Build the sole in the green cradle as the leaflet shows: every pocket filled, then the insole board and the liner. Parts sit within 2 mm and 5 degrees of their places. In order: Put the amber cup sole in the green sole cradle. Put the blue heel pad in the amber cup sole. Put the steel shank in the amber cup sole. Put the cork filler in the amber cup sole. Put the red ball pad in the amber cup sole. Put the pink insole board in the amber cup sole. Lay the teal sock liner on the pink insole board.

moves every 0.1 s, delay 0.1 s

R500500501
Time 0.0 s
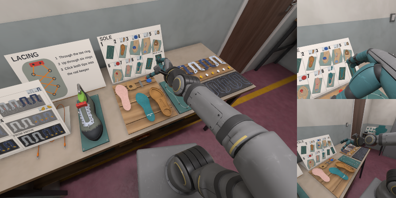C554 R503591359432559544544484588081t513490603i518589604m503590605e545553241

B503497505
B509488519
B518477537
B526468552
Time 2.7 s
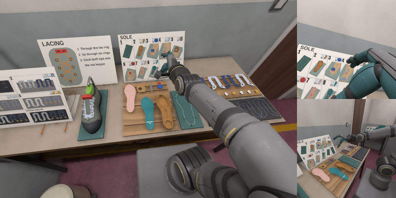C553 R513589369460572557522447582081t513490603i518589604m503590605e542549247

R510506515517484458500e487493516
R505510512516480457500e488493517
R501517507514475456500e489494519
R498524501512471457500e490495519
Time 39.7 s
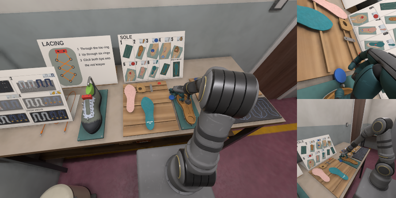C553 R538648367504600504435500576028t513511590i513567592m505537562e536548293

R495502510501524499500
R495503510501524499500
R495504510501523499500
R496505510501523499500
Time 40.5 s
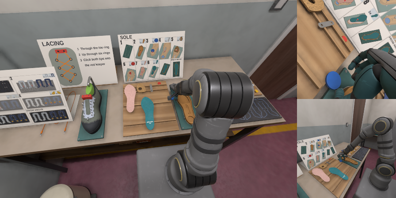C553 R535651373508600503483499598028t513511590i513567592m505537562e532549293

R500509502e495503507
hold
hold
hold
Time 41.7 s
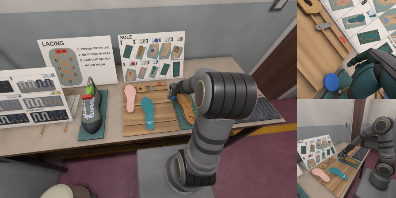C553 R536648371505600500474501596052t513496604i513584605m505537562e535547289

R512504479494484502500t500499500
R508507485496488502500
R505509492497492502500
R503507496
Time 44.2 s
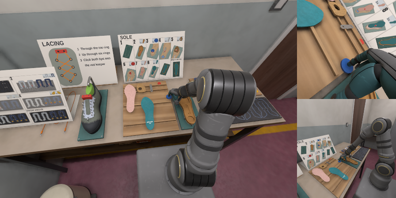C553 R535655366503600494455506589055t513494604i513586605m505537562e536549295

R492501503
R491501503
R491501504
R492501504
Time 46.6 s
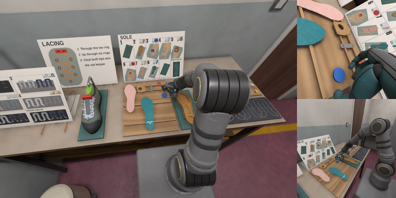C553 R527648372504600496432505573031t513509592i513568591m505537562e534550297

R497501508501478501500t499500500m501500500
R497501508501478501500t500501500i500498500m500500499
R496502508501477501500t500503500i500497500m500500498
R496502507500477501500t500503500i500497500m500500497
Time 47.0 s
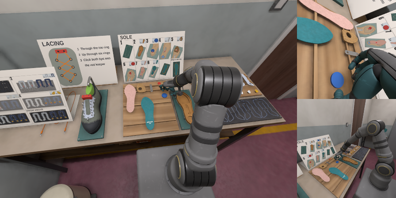C553 R526648374503600498415504553028t513510592i513566591m505537561e535553303

R497503507500478502500t500499500i500501500m500500501
R497504506500478502500t500500498
R498505506501478502500
R497506506501477501500t500500499
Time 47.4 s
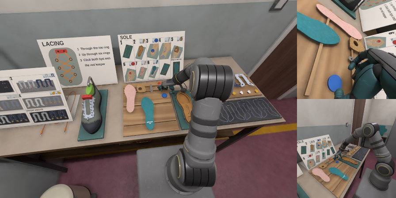C553 R525649377502600499404502529028t513511591i513567591m505537562e536558309

R498506505500478501500
R499507504500478501500e506516517
R499507503500479501500
R500508502500481501500
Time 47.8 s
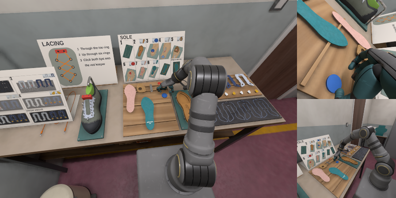C553 R524651378501600500400501503028t513511591i513567591m505537562e538563315

R500509501500485501500
R500510500500490501500
R500508500
R500504500
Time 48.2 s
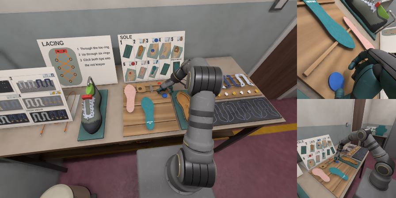C553 R524655378500600500401500489028t513511591i513567591m505537562e539567319

hold
hold
R500506500
R500512499
R500515499500499500500
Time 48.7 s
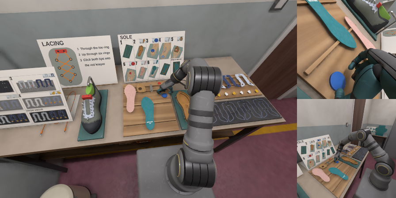C553 R524656378500600500401500488028t513511591i513567591m505537562e539567320

R500514499
R500509500
hold
hold
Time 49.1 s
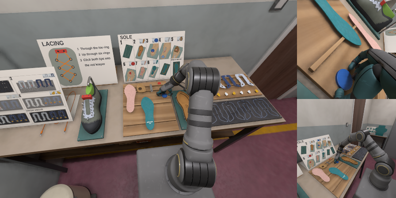C553 R524660378500600500401500488028t513511590i513567591m505537562e539569321

hold
Rt500505500i500495500
hold
hold
Rt501503500i501495501
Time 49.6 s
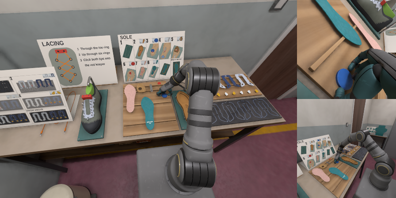C553 R524660378500600500401500488023t513514590i514563591m505537562e539569321

hold
Rt501502500i501496501
Rt500498500i500499500
Rt500500499i500498499m500500499
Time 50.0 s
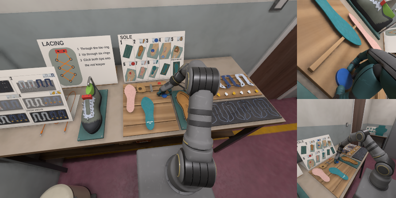C553 R523660378500600500401500488021t514515591i514560591m505537562e539569321

R502497500m500500497
R502489500t500503500i500497500
R505479494m500500497
R513472483t500503500i500497500m500500497
R523474470t500503499i500496499
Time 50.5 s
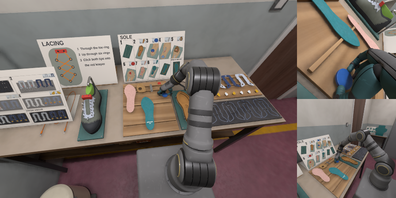C553 R524656377500600500401500488019t513516591i514560591m505537559e539566318

R533482457i501496499m500500498
R539491450
R542497446i501495499
R543499445
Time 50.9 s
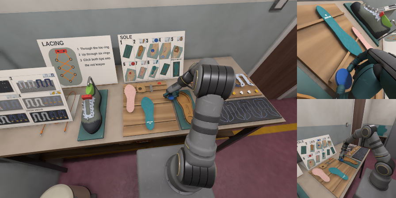C553 R535650363500600501401500488019t514517591i514560592m505537556e542557308

R543500444499500500500
R541500446
R538502450
R531505460
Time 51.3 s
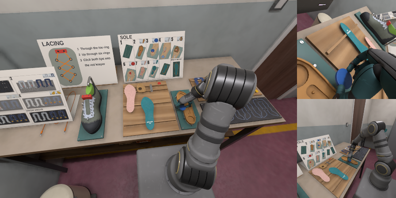C553 R549650345500600501401500488019t514517591i514560592m505537556e544552299

R522509472499500500500
R513509484
hold
hold
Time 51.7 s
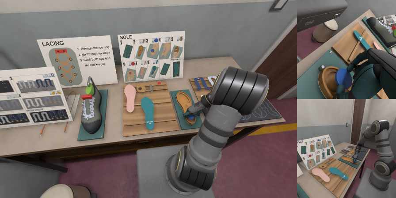C553 R556653335500600500401500488019t514517591i514560592m505537556e546552298

hold
R500500500
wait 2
R500502501
R501504502
R501506502
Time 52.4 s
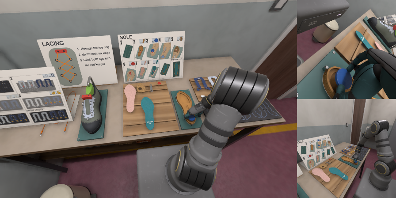C553 R557653335500600500401500488019t514517591i514560592m505537556e546552299

R501506501
hold
R500502500
hold
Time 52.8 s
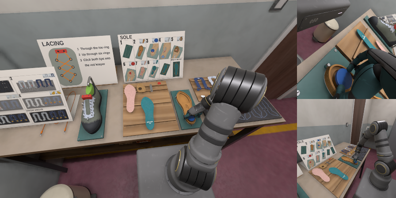C553 R557655335500600500401500488019t514517591i514560592m505537556e547553300

hold
hold
Rt500502500i500496499
Rt500501500i500499500
Rt500499500i500501500
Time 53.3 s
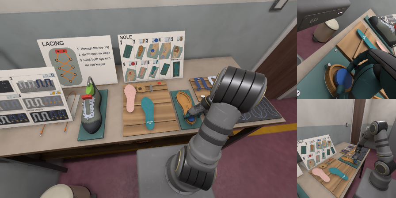C553 R557655335500600500401500488019t514517591i514560592m505537556e547553300

Rt500498500i500502500
Rt500497500i500502500
Rt500497500i500503500
Ri500504500m500500502
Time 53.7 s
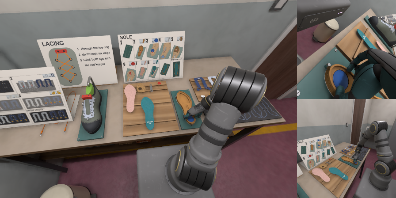C553 R557655335500600500401500488023t514514591i514562592m505537556e547553300

Rm500500504
Ri499502499
Rm500500502
hold
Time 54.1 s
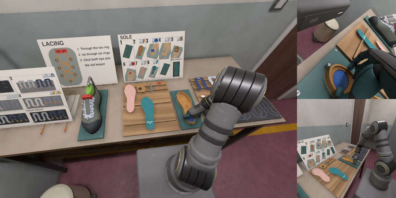C553 R557655335500600500401500488025t514513591i513565591m505537560e547553300

Rt500500499m500500501
Rm500500502
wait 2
R499491501t500505500i501495500m500500501
R496483504t501510500i501490500
R486478515t499501500i500498500m500500499
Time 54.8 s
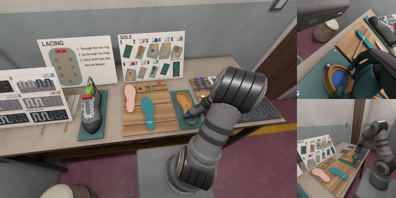C553 R556653336500600500401500488019t514517590i514561591m505536562e546552299

R475479528t500498500i500499500m499500500
R464485540t500499500i500496500m500500501
R458492546t501502500i501495500m500500501e493506514
R454498549t500504500
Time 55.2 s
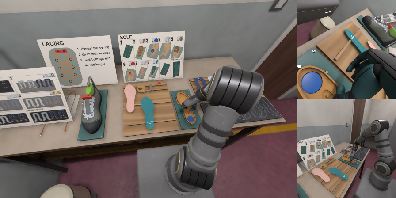C553 R546647347500600500401500488016t514518590i514557591m505536563e543552300

R453501550t500504500
R453501551t501504500
R453501551t501504500
R453501551t500500499i500497499m500500499
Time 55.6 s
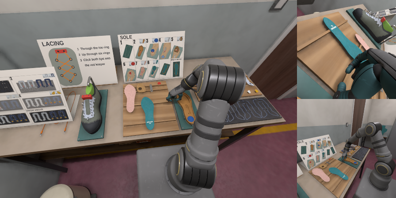C553 R530647364500600499401500488011t515522590i515556591m505536563e540557308

R453501550t500501500i499500500m500500499
R453501550i500499500
R454502550t500502499i500498499m500500498
R455504548t500501500i500501500m500500501
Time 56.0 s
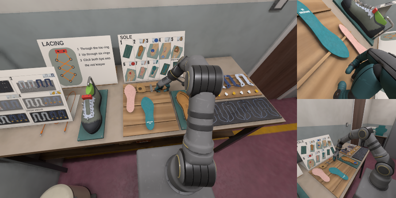C553 R515648381500600499401500488009t514523590i515554591m505536561e535566318

R459507544m500500501
R470511532
R482514520
R492512510
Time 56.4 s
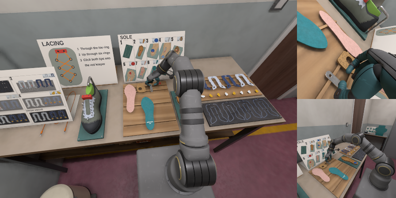C553 R503651393500600499401500488009t514524590i515556591m505536562e530577326

hold
hold
R501500500
hold
hold
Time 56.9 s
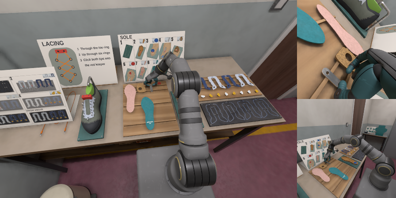C553 R502653394500600500401500488009t514524590i515556591m505536562e530578327

R501505500
R501511500
R501515500
R501514500
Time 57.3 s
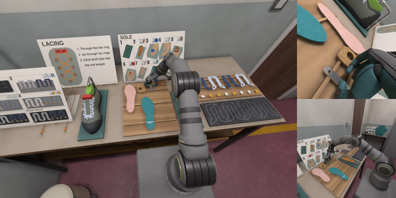C553 R503656394500600500401500488009t514524590i515556591m505536562e530579328

R501510500
hold
hold
hold
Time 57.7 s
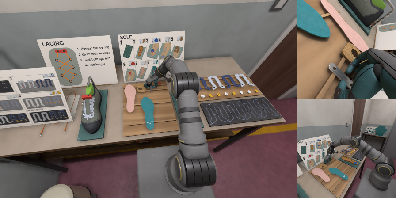C553 R503658394500600500401500488009t514524590i515556591m505536562e530581328

R500499500t500502500i500498500
Rt500505500i500496500
Ri500496500
Rt500503500i500495500
Ri500495500
Rt500497500i500499500
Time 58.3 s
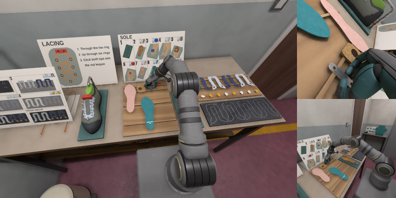C553 R503658394500600500401500488004t514528591i515552592m505536562e530581328

Rt500500498i500498498m500500499
Rt500502498m500500497
R501499500t501504499i501496499
R501492499t501504499i501496499m500500497
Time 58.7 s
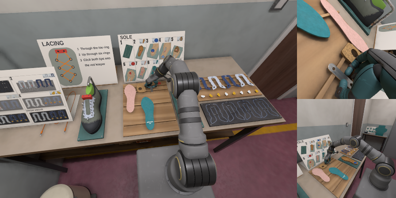C553 R503658394500600500401500488004t514527590i515551591m505536560e530581328

R504484497m500500497e505490495
R514478488t500505498i500495498
R527478478m500500497
R540484468
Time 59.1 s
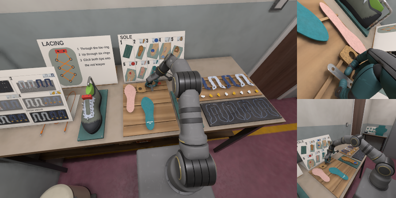C553 R505653392500600500401500488004t515527590i515550592m505536557e532575325

R549491461
R553496457m500500498
R555499456
R555500456
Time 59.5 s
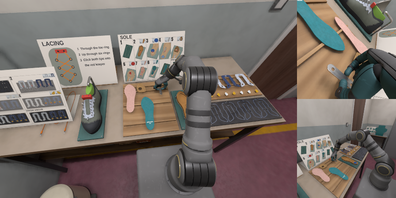C553 R521650379500600500401500488004t514527590i515550592m505537554e538564316

R555500456m500501499
R555500456
R554500456
R551501458
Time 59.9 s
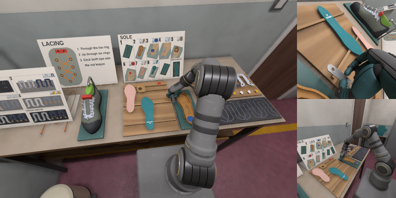C553 R539650364500600501401500488004t514527590i515550592m505537553e543558309

R546503463
R534507472
R522509483
R511508492
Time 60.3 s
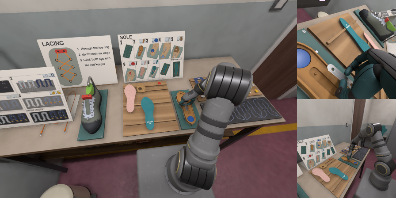C553 R553651352500600500401500488004t514527590i515550592m505537553e547557306

hold
hold
hold
R500500500
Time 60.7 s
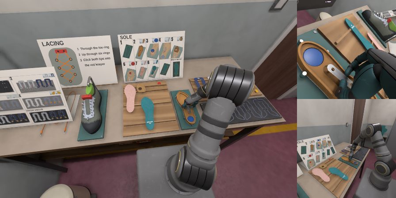C553 R555653351500600500401500488004t514527590i515550592m505537553e547557307

hold
R500500500499501500500
R500501501496501499500
R500502501494502499500e503504504
R500502501493502499500
R500503501494502499500
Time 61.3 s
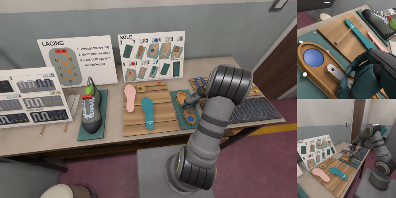C553 R555654351501600494400500490004t514527590i515550592m505537553e548558308

R500504500496501500500
R500504500
hold
R500501501
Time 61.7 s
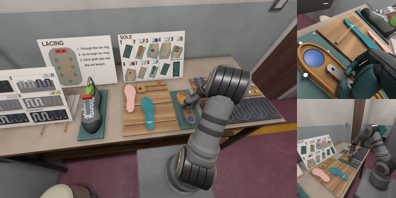C553 R555655351501600491400500491004t514527590i515550592m505537553e548559309

hold
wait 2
Rt501503499i501496498
Rt500501499i500499499
Rt500499500i500501500
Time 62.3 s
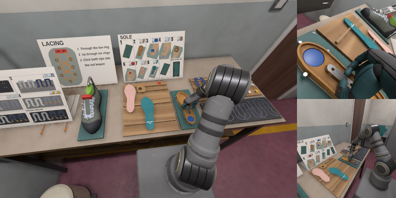C553 R555655351501600491400500491004t515527590i515550592m505537553e548560309

Rt500499500i500502500
Rt500498500i500503500
Rt500497500i500505500m500499504
Rm500499506
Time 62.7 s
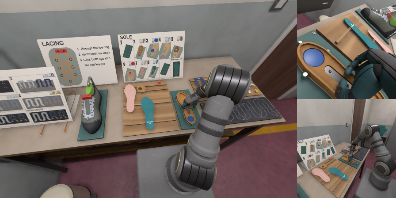C553 R555655351501600491400500491007t515525590i515552592m505537553e548560309

Ri499502500m500499506
Rm500500505
hold
Rm500500502
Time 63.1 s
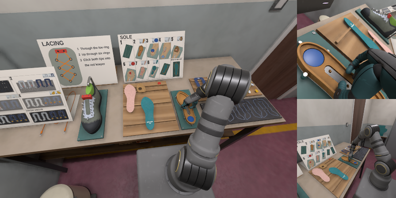C553 R555655351501600491400500491010t515524590i514555592m505536560e548560309

hold
Rm500500501
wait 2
R499491501t499494500i499506500
R495482503t499489501i499511500
R482477513501499499500t498487502i498515502
